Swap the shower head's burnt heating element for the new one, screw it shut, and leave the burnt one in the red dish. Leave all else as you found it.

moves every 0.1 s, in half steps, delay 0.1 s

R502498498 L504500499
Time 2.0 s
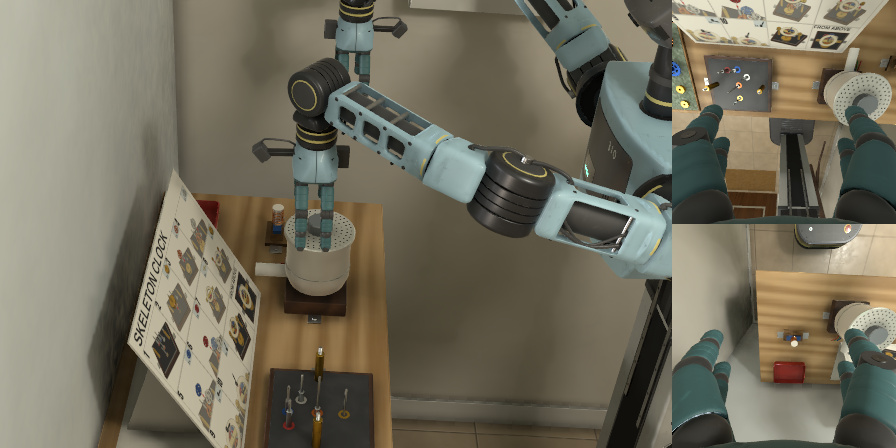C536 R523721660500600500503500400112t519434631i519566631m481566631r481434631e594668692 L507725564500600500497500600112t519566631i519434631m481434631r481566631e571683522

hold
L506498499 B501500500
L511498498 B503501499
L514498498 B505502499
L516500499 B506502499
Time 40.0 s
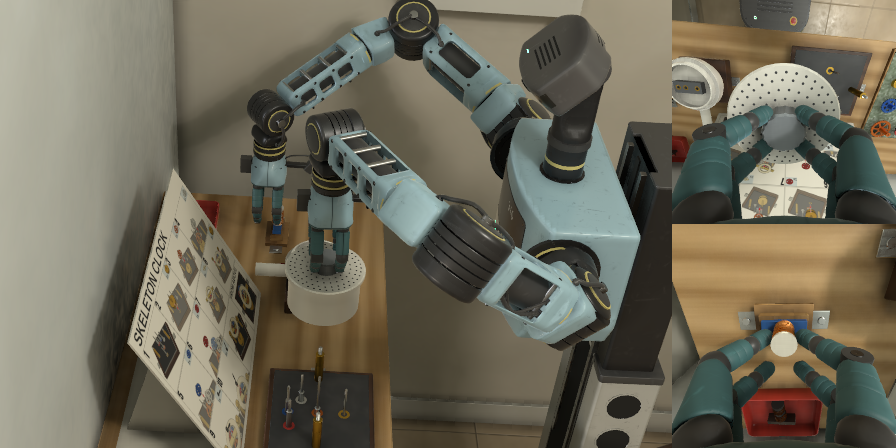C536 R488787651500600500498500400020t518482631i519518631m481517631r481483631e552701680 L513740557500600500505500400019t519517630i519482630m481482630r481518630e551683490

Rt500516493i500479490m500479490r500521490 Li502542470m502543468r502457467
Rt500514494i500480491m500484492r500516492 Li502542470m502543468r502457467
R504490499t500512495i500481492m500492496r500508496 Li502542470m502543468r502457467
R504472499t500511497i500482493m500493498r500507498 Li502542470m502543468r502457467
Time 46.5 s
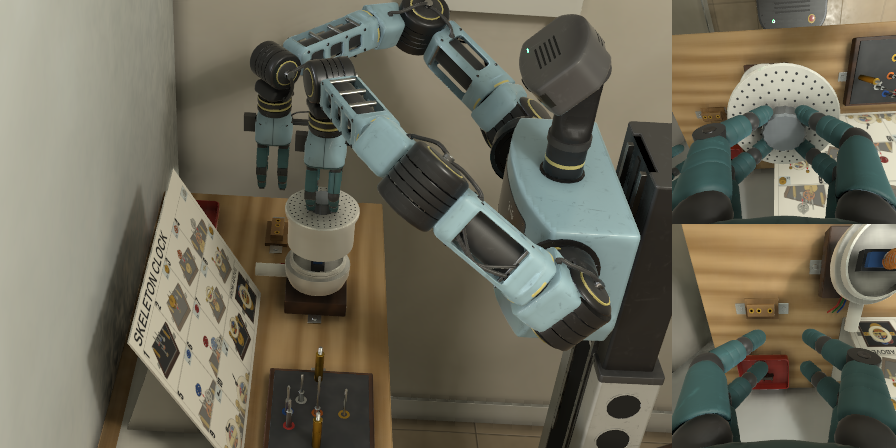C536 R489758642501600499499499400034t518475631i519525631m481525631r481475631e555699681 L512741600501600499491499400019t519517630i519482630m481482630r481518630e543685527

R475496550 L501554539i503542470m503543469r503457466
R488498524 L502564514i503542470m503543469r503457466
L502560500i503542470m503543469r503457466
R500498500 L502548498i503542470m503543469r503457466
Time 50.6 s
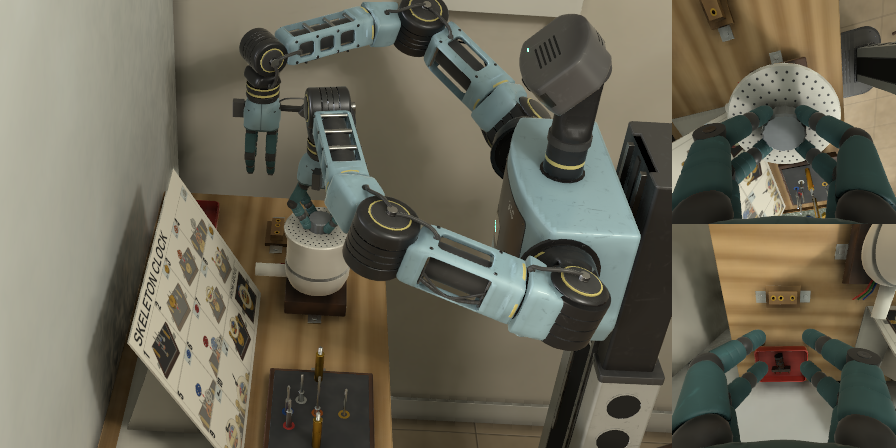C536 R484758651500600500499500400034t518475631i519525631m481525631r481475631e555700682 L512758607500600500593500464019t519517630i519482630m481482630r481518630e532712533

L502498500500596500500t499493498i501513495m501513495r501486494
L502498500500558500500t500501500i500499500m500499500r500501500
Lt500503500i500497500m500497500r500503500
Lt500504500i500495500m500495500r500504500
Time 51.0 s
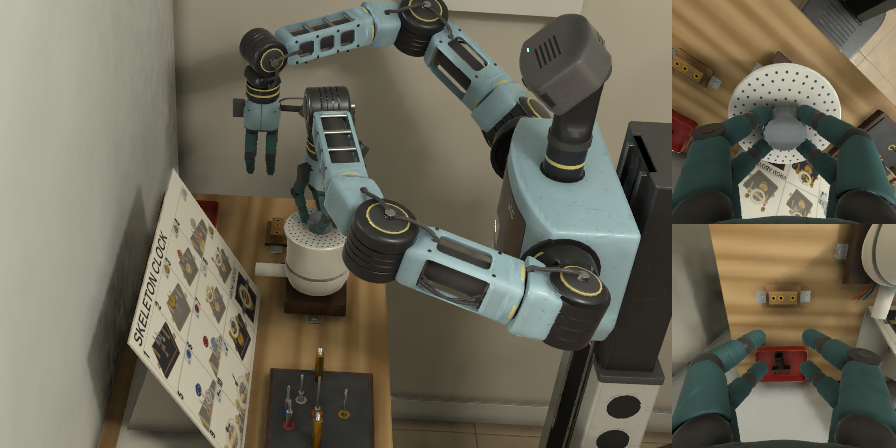C536 R484758651500600500499500400034t518475631i519525631m481525631r481475631e555700682 L512758607501600500555499416023t520520630i519481630m481480630r481521630e531713534

Lt499508500i500491500m500491500r500507500
Lt499509501i500492501m500491501r500508501
Li500495501m500495501
Lt500502501r500502501
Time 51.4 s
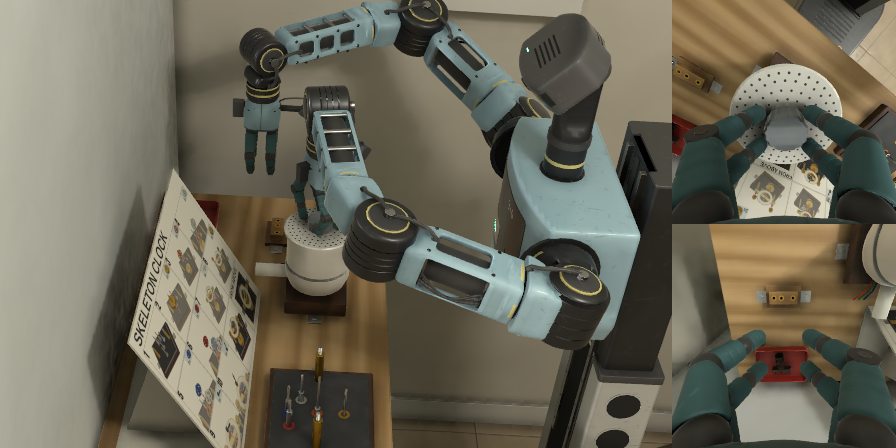C536 R484758651500600500499500400034t518475631i519525631m481525631r481475631e555700682 L512758607501600500553499415037t519527631i519474630m481473630r481527630e531713534

L503498496502476500500t500499500r500499500
L502498498500434500500
L502500498500394500500
L502500498500372500500e504486501
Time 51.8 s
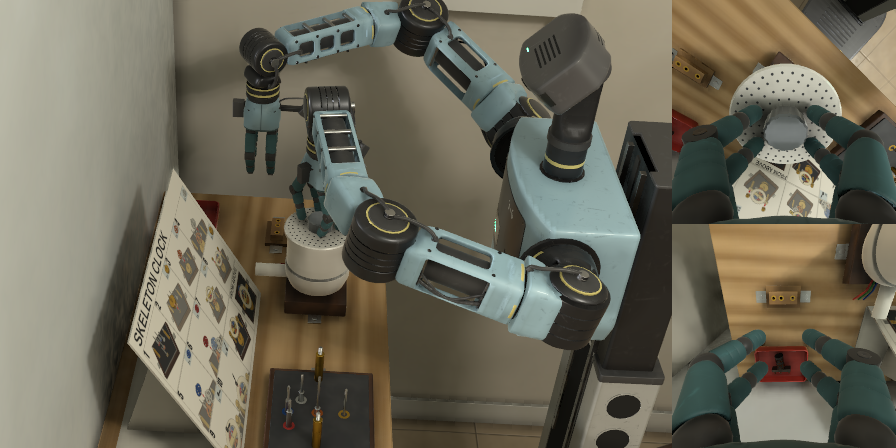C536 R484758651500600500499500400034t518475631i519525631m481525631r481475631e555700682 L512758607501600500564500423041t519529631i519472631m481471631r481529631e531713534

L503500496500364502500
L503498496500362502500
L503498496500362500500
L502498498500362500500
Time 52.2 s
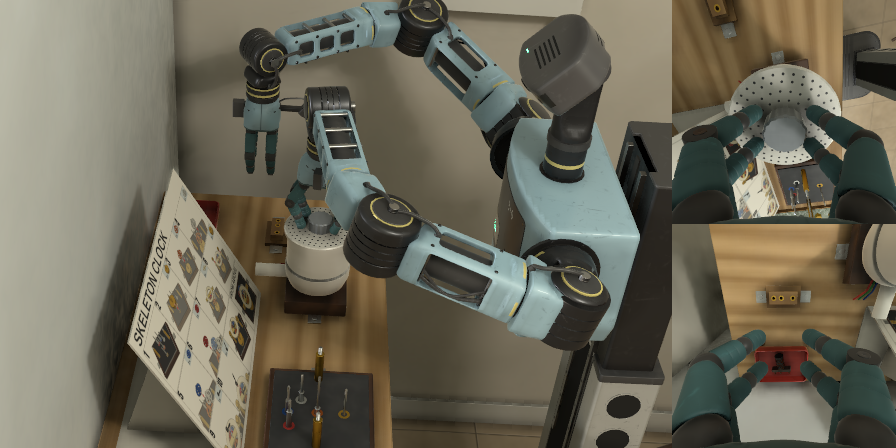C536 R484758651500600500499500400034t518475631i519525631m481525631r481475631e555700682 L512758607500600500600500498041t519529631i519472631m481471631r481529631e532710534

L502498498500362500500
L502498498500362500500
L502498498500362500500
L503498496500362500500
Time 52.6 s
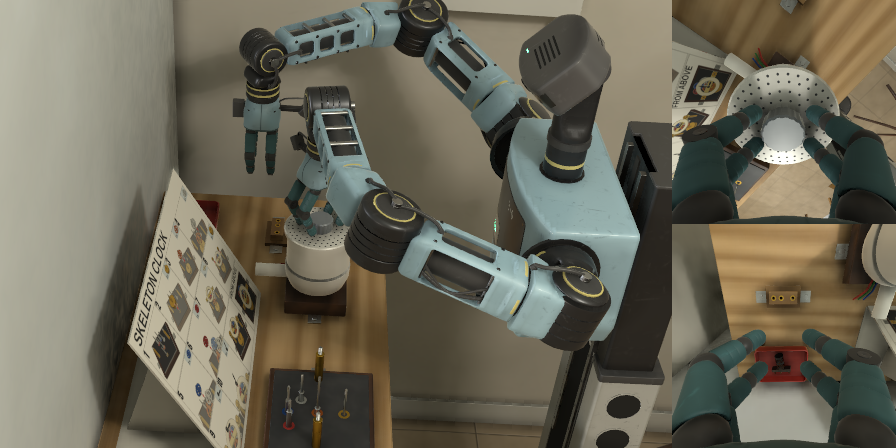C536 R484758651500600500499500400034t518475631i519525631m481525631r481475631e555700682 L512758607500600500577500564041t519529631i519472631m481471631r481529631e533709534

L503498496500362500500
L503500496500362500500
L502500498500362500500
L502500498500362500500
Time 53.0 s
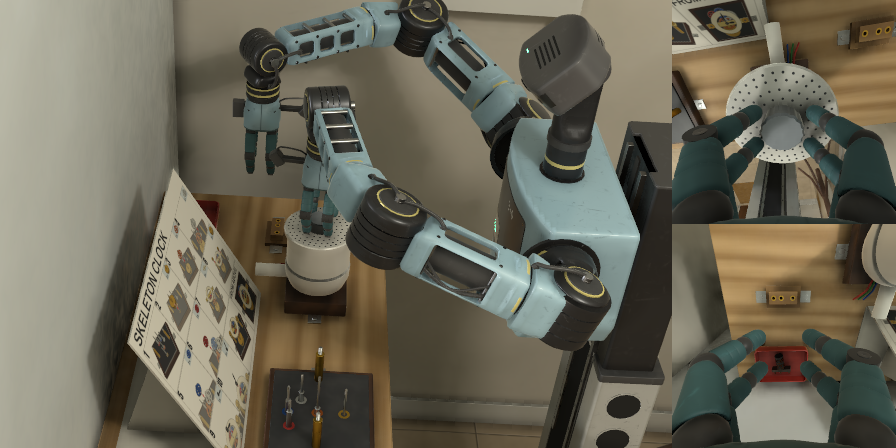C536 R484758651500600500499500400034t518475631i519525631m481525631r481475631e555700682 L512758607501600500507500600041t519529631i519472631m481471631r481529631e533706533

L502498498500362500500
L503498496500362500500e507478505
L503498496500386500500
L502498498500430500500
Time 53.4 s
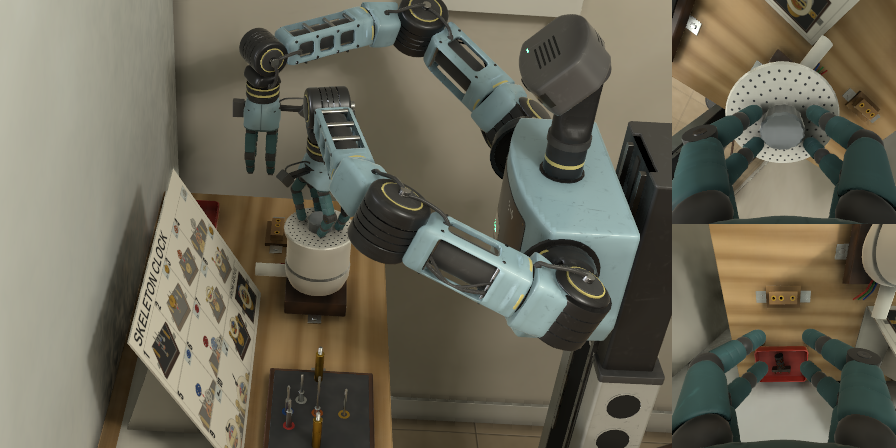C536 R484758651500600500499500400034t518475631i519525631m481525631r481475631e555700682 L512758607500600500433500574041t519529631i519472631m481471631r481529631e534704533

hold
hold
Lt500488500i500512500m500512500r500488500
L503500496500500500500
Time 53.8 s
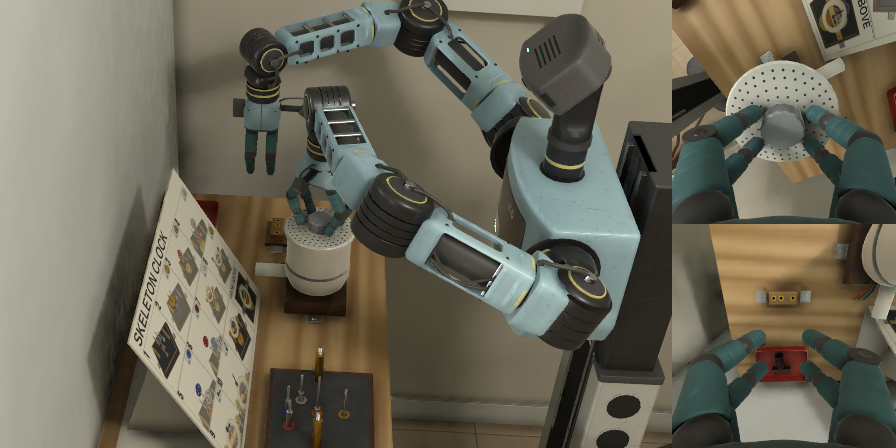C536 R484758651500600500499500400034t518475631i519525631m481525631r481475631e555700682 L512758607500600500413500550041t519529631i519472631m481471631r481529631e535702534

Lt500497500i500502500m500503500r500498500
Lt500493496i500515494m500512495r500488495
Lt500480490i500532484m500529485r500472486
Lt500478489i500534482m500532483r500469483
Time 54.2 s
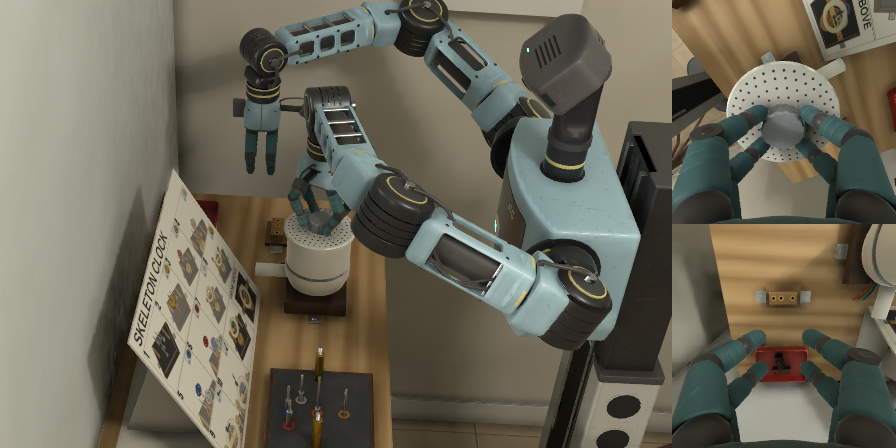C536 R484758651500600500499500400034t518475631i519525631m481525631r481475631e555700682 L512758607500600500413500550027t519521631i519478631m481479631r481520630e535702534

L502498498500524500500t499478490i500535481m500532483r500470483
L502496498500568500500t499481492i500533483m500529485r500472485
L502496498500610500500
L502496498502634502500t499480491i500535481m500531483r500471484
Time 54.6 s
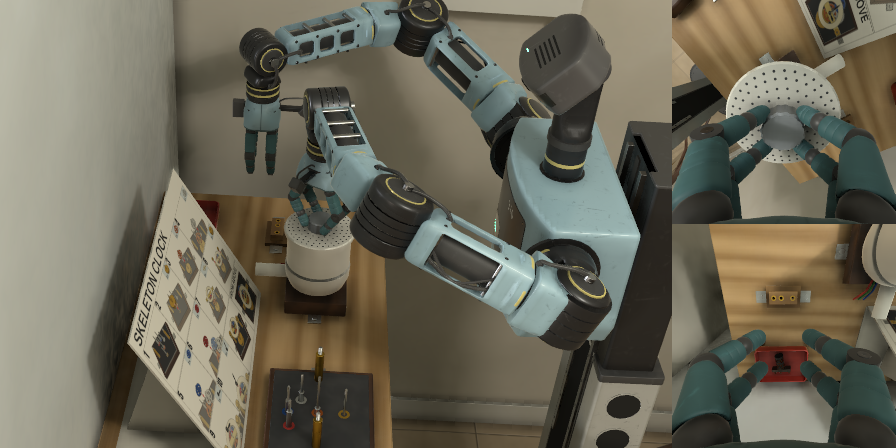C536 R484758651500600500499500400034t518475631i519525631m481525631r481475631e555700682 L512758607501600500426501567023t519519629i519479630m481482630r481517629e534704534

L502498498502640502500t499477489i500539477m500535480r500467480
L500498498502642500500t499474487i500542473m500538476r500463476
L500498498502642500500t499473485i500543470m500540473r500462473
L500498500502642500500
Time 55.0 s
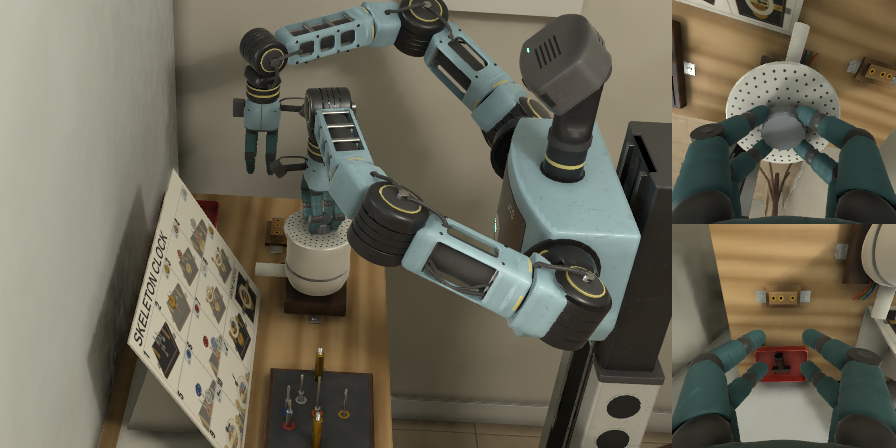C536 R484757651500600500499500400034t518475631i519525631m481525631r481475631e555700682 L512758607500600500488500599022t519518629i519480630m481482630r481517629e533706534

L500496500502642500500t499473486
L500496500502642500500
L500496500502642500500
L500496500502642500500
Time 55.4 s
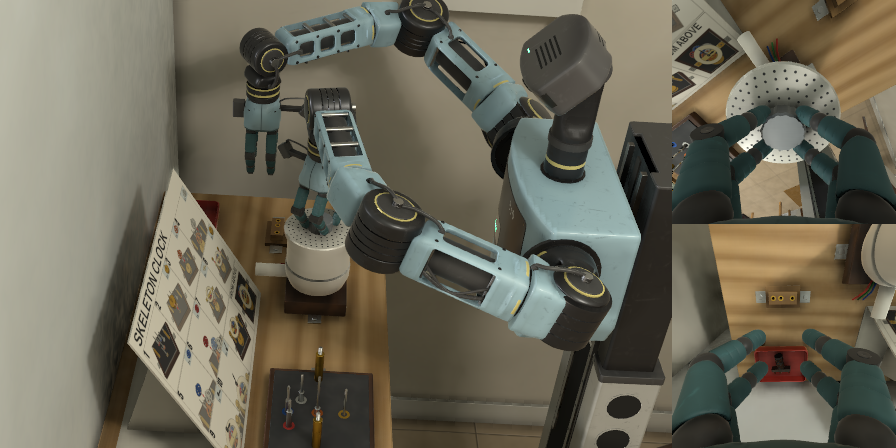C536 R484757651500600500499500400034t518475631i519525631m481525631r481475631e555700682 L512759607501600500565500576022t519518629i519480630m481482629r481517629e532709534

L500496502502642500500
L500496502502642500500
L500498502502642500500
L500498502502642500500
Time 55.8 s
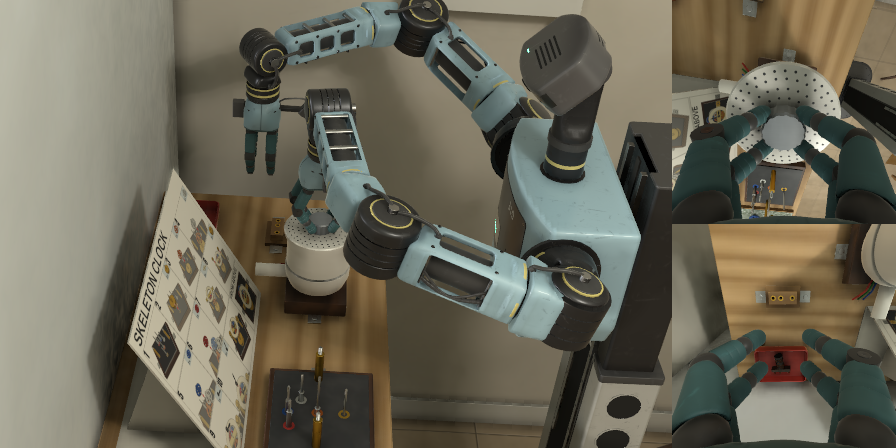C536 R484757650500600500499500400034t518475631i519525631m481525631r481475631e555700682 L512759607500600500600500503022t519518629i519480630m481483629r481517629e532711533

L502496502500640500500
L502496502500640500500
L502496502500618498500t499486495i500525489m500522490r500478490
L502496502502580498500t499500500i500499500m500499500r500499500
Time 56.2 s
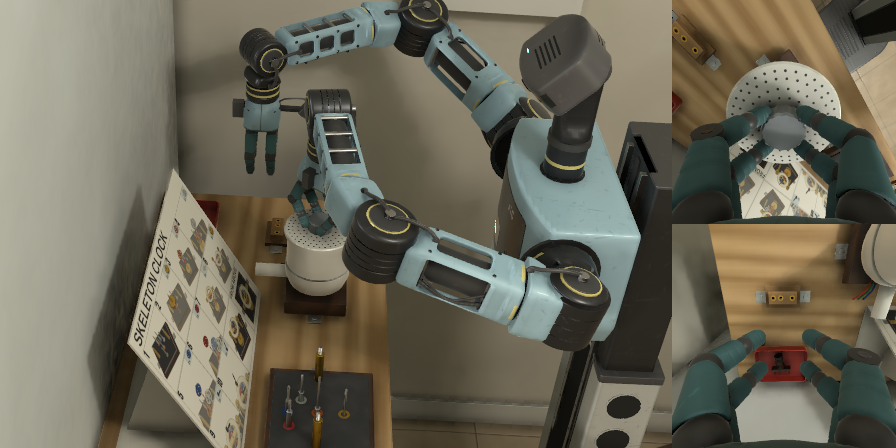C536 R484758651500600500499500400034t518475631i519525631m481525631r481475631e555700682 L512759607500600500570500429022t519518629i519480630m481483629r481517629e531713533

L504496503500540500500t500502500i500498500m500498500r500502500
Lt500503500i500496500m500496500r500503500
L504498501500504500500t500504500i500494500m500493500r500506500
L504498501t499506501i500494501m500491501r500507501
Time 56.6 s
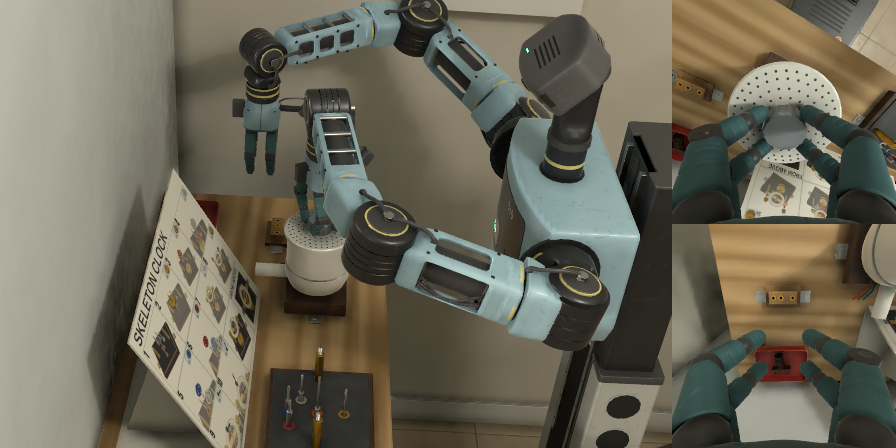C536 R484758651500600500499500400034t518475631i519525631m481525631r481475631e555700682 L512759607500600500541500409029t519523630i519478630m481480630r481521630e531714534

Lt499506501m500492501r500508501
Lt499503501m500496501
L503500496500492500500r500502500
L503500496500458500500
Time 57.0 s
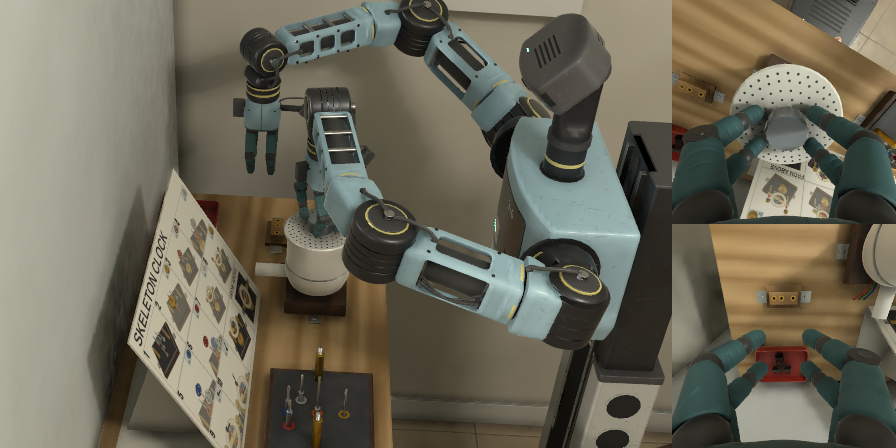C536 R484758651500600500499500400034t518475631i519525631m481525631r481475631e555700682 L512759608500600500540500409040t518529631i519472631m481472631r481529631e531714534

L503498496500418500500r500499500
L502498498500390500500
L502498498500378500500e504486501
L502500498500374500500
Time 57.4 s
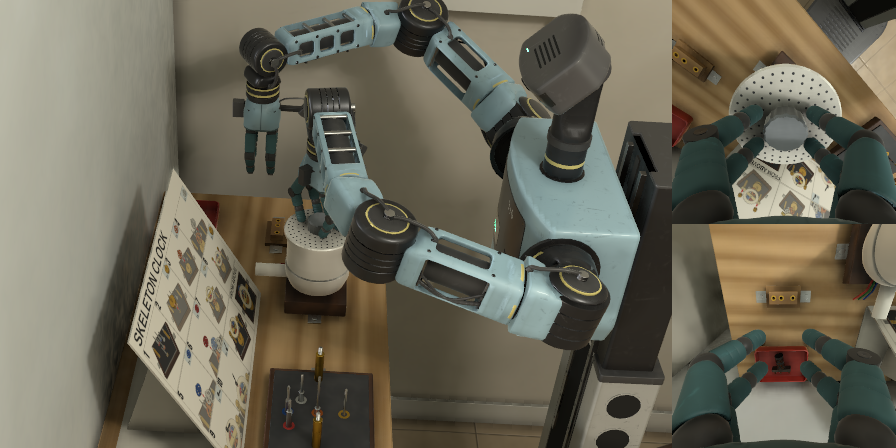C536 R484758651500600500499500400034t518475631i519525631m481525631r481475631e555700682 L512759607500600500571500429040t518529631i519472631m481471631r481529631e531713534

L502498498500372500500
L503498496500372500500
L503498496500372500500
L503498496500374500500
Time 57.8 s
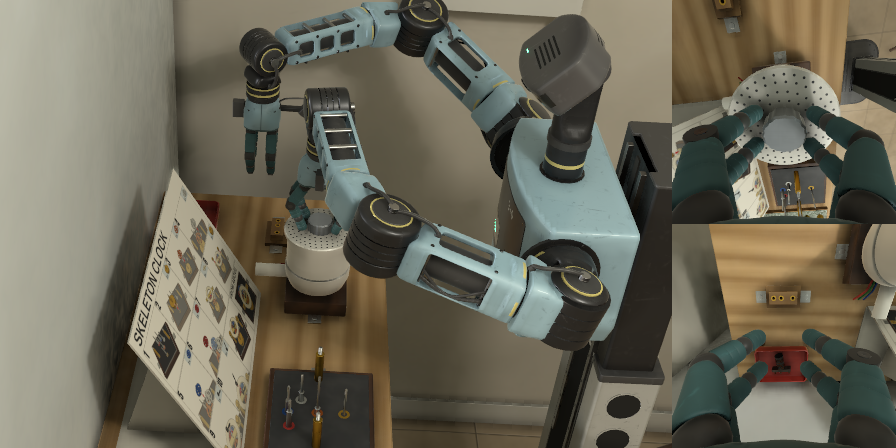C536 R484758651500600500499500400034t518475631i519525631m481525631r481475631e555700682 L512759607501600500600499496040t518529631i519472631m481471631r481529631e532711534

L502498498500374500500
L502498498500374502500
L502500498500372500500
L503500496500372500500
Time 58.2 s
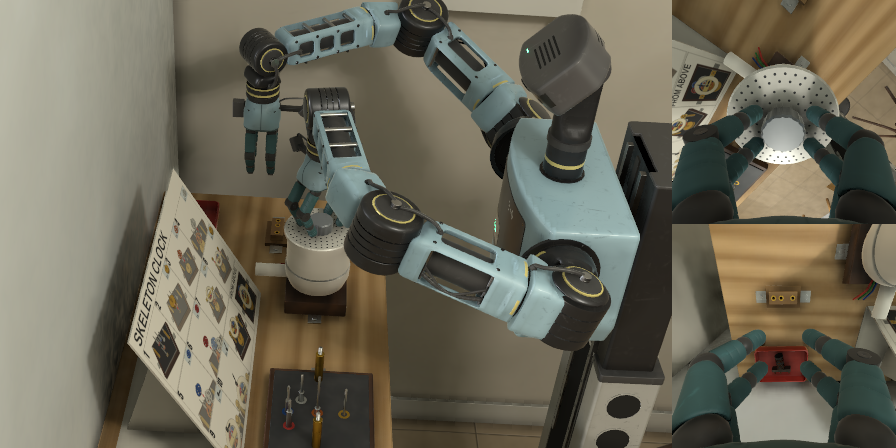C536 R484758651500600500499500400034t518475631i519525631m481525631r481475631e555700682 L512759607501600500576500564040t518529631i519472631m481471631r481529631e532709533

L501500496500372500500
L503498496500374500500
L502498498500374500500
L502498498500374500500
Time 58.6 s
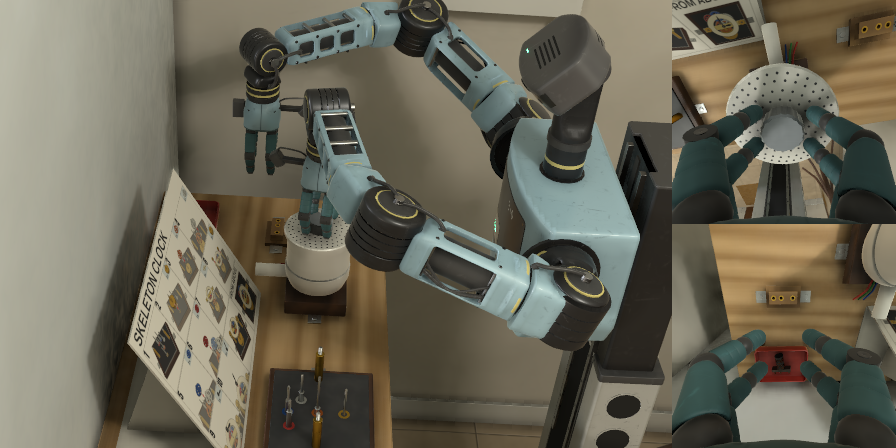C536 R484758651500600500499500400034t518475631i519525631m481525631r481475631e555700682 L512759607500600500503500600040t518529631i519472631m481471631r481529631e533707533

L502498498500380500500
L502498498500414500500
L503500496500454500500
L502498498500484500500
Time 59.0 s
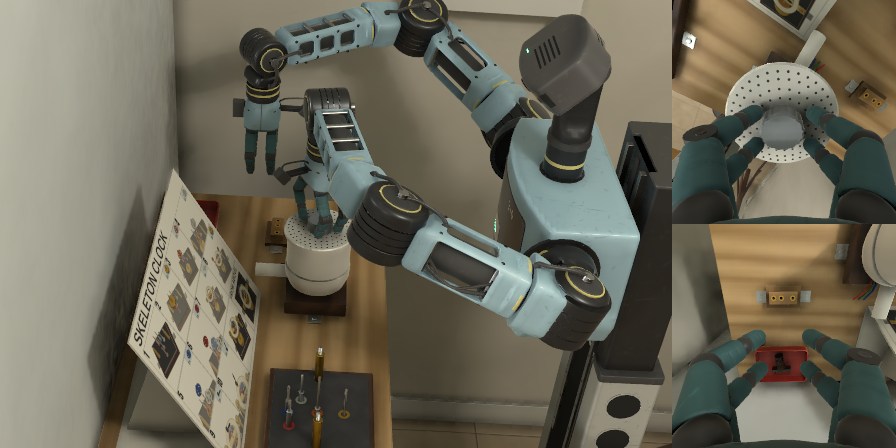C536 R484758651500600500499500400034t518475631i519525631m481525631r481475631e555700682 L512759607500600500447500585040t518529631i519472631m481471631r481529631e533705533

Lt500494500i500506500m500506500r500495500
L502498498t500488500i500512500m500512500r500489500
Lt500489500r500489500
Lt500498499i500506498m500504499r500496499
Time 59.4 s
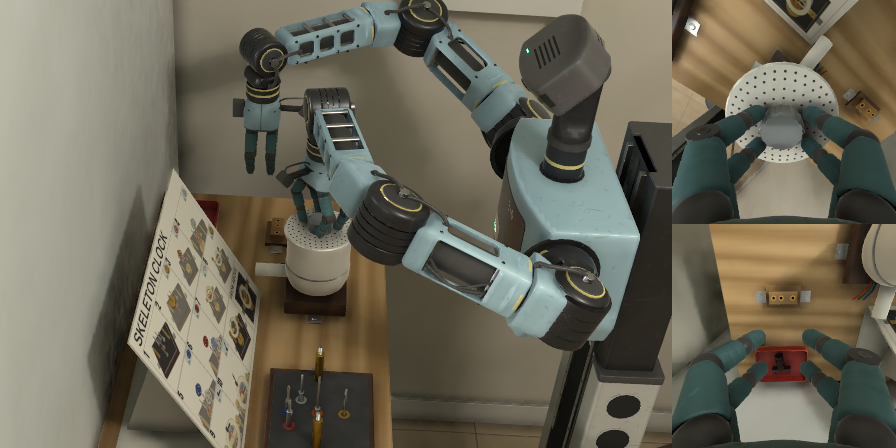C536 R484758651500600500499500400034t518475631i519525631m481525631r481475631e555700682 L512759607500600500441500581028t518521631i519477632m481478631r481522631e534705533

Lt500490495i500521491m500519492r500483493
Lt500480490i500534481m500532483r500470484
L502498498500506500500t500477488i500537478m500535479r500467481
L502498498500542500500t500476487i500539475m500537476r500465478
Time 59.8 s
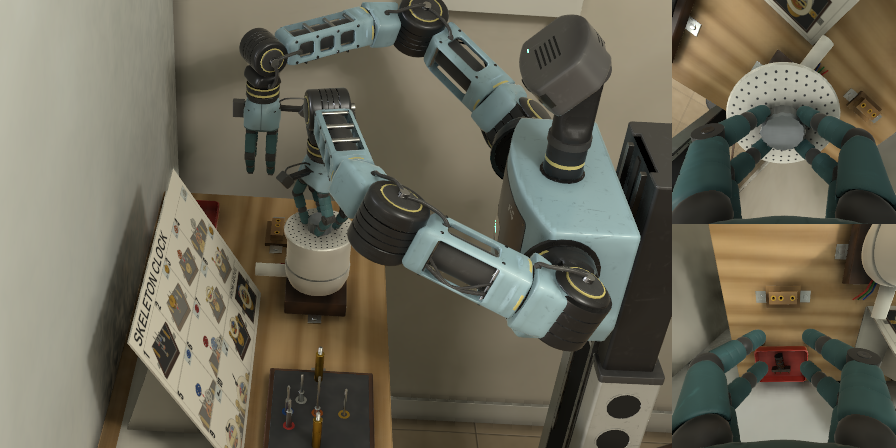C536 R484758651500600500499500400034t518475631i519525631m481525631r481475631e555700682 L512759607500600500441500581022t519518629i519480630m481481630r481517629e534705533

L502496498500582500500t500474486i500542471m500540473r500462475
L502496498502612500500
L500496498502624500500r500463475e498508502
L500496500502626502500
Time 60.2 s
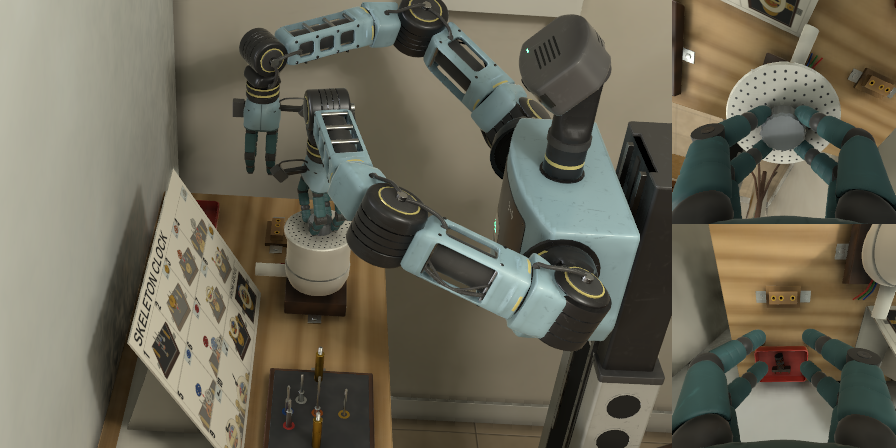C536 R484758651500600500499500400034t518475631i519525631m481525631r481475631e555700682 L512759607501600500474500597020t519517629i519481630m481482629r481517629e533706533

L500496500502628502500
L500496500502628500500
L500496500502628500500
L500496500502628500500
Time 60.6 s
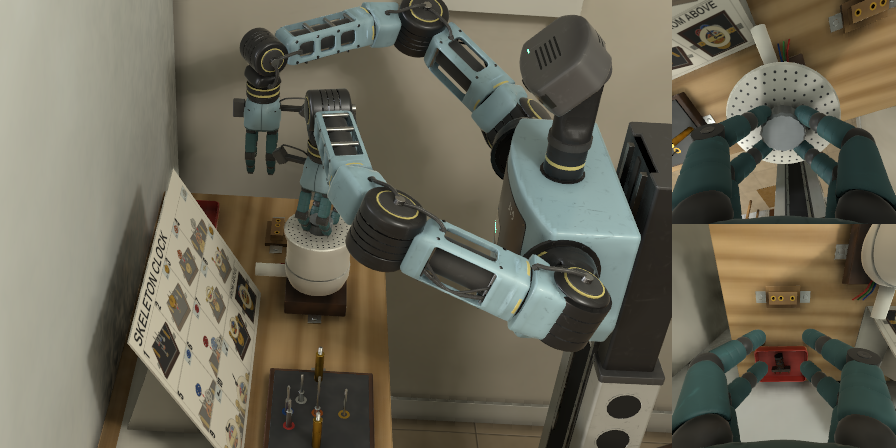C536 R484757651500600500499500400034t518475631i519525631m481525631r481475631e555700682 L512759607500600500546500589020t519517629i519481630m481482629r481517629e533708533

L500496500502630500500
L500496502502630500500
L500496502502628500500
L500496502502628500500
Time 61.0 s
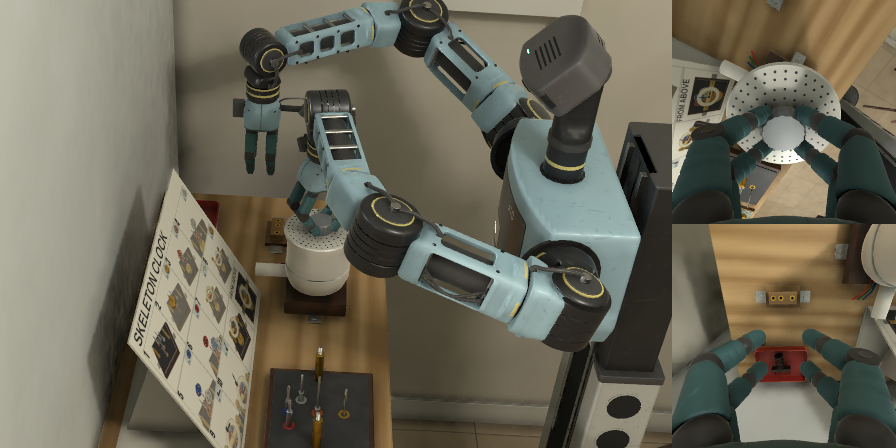C536 R484757651500600500499500400034t518475631i519525631m481525631r481475631e555700682 L512759607501600500594500534020t519518629i519481630m481482629r481517629e532710533

L502496502502628500500
L502496502502628500500
L502496502502628500500
L502496502500630500500
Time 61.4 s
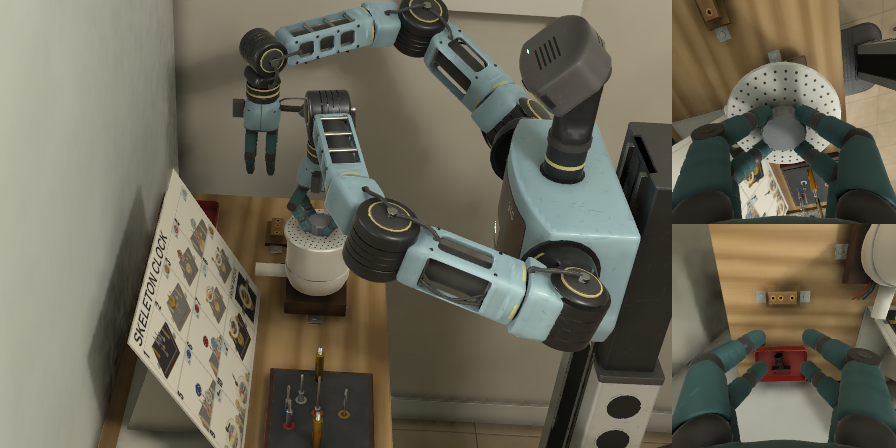C536 R484757650500600500499500400034t518475631i519525631m481525631r481475631e555700682 L512759607500600500593500462020t519518629i519481630m481483629r481517629e532712533

L502496502500622500500
L502496502500588500500
L504496503502548500500
Lt498475487i501541472m501538474r501462474
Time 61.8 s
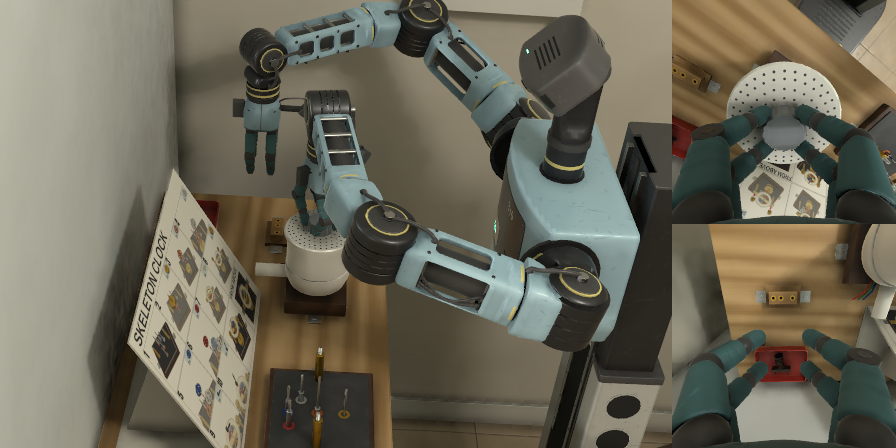C536 R484758651500600500499500400034t518475631i519525631m481525631r481475631e555700682 L512760607500600500548500412020t520518629i519481630m481483629r481517629e531714534

Li501542472m501536475r501461474
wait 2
Lt499487495i501524489m501520490r501478490
Lt501500500i500499500m500501500r500501500
Lt500502500i500498500m500498500r500502500
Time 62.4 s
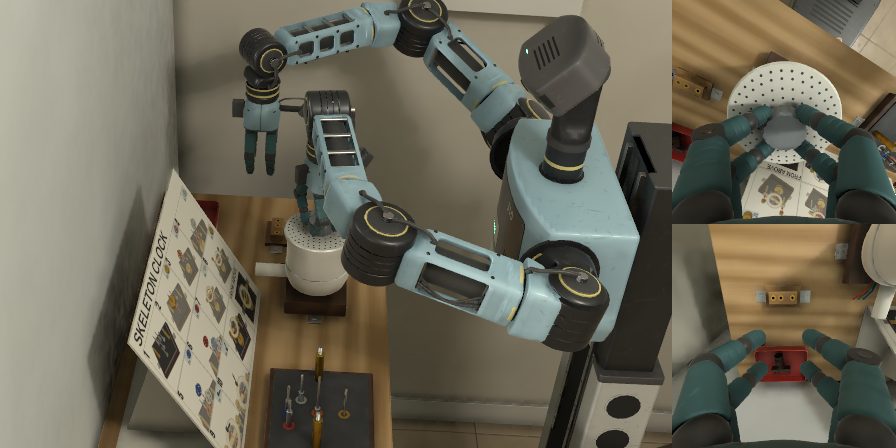C536 R484758651500600500499500400034t518475631i519525631m481525631r481475631e555700682 L512760607500600500543500410021t521518629i519481630m481484629r481518629e531714533

L504496501t499503500i500496500m500496500r500503500
Lt499506500i500494500m500491500r500505500
Lt499508501i500494501m500489501r500506501
Lt498509502m500489501r500507501
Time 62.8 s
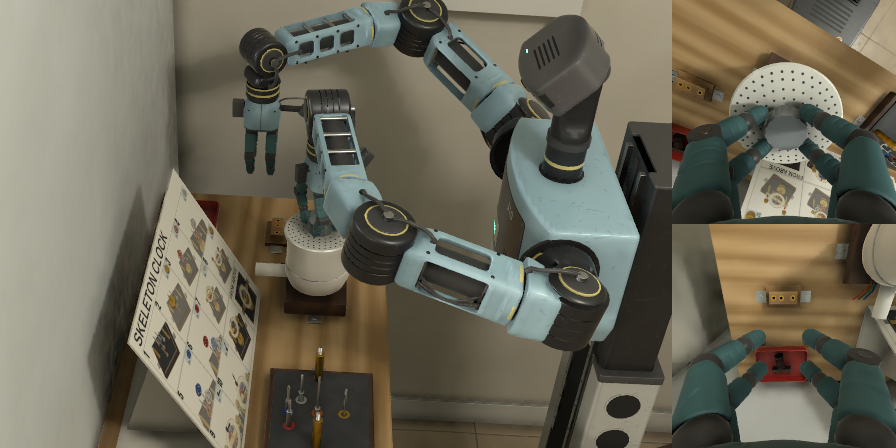C536 R484758651500600500499500400034t518475631i519525631m481525631r481475631e555700682 L512759607500600500542500409030t521522629i519477630m481480630r481523630e531714534

Lt498504501m500495501r500506501
L503488496t499511501i500487501m500488501r500513501
L503466496t500516500i500481500m500483500r500517500
L502444490500498500500t500514500i500484500m500485500r500514500
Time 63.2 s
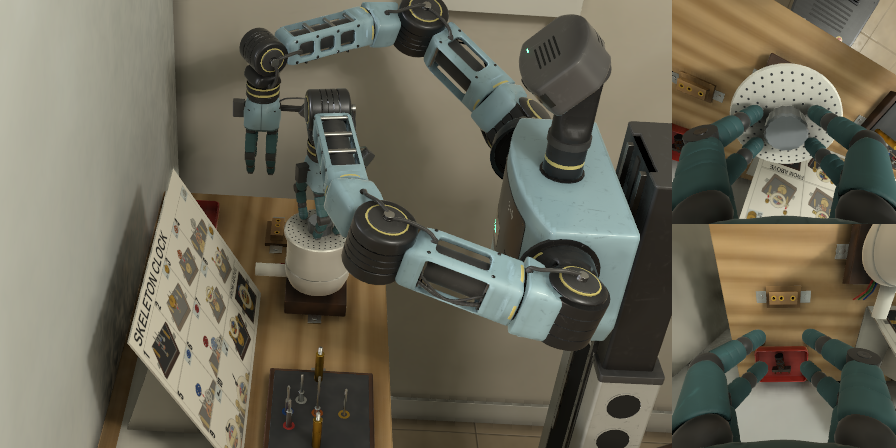C536 R484758651500600500499500400034t518475631i519525631m481525631r481475631e555700682 L512758607500600500541500409051t519535631i519467632m481466631r481534631e531713534

L502430476500492500500
L502424452500482500500
L501426423500470500500
L501434411500466500500
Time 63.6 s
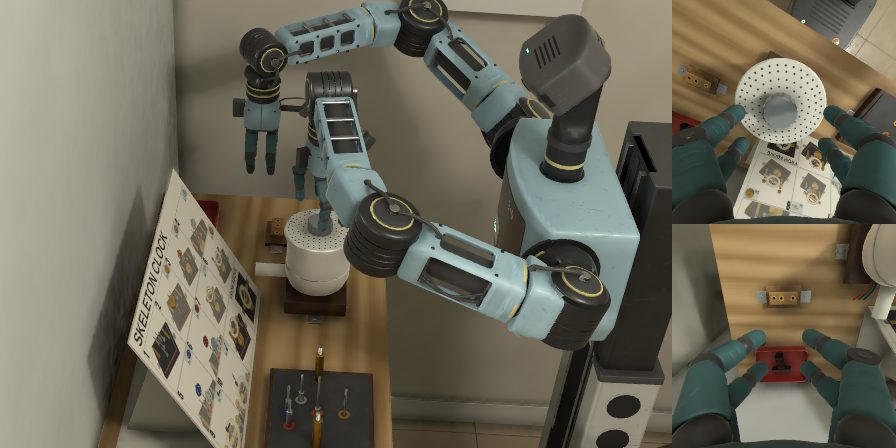C536 R484758651500600500499500400034t518475631i519525631m481525631r481475631e555700682 L512749604500600500545501411074t519545631i519455631m481455631r481545631e532709531

L500446419500468498500
L502462441498478498500
L502480468
hold
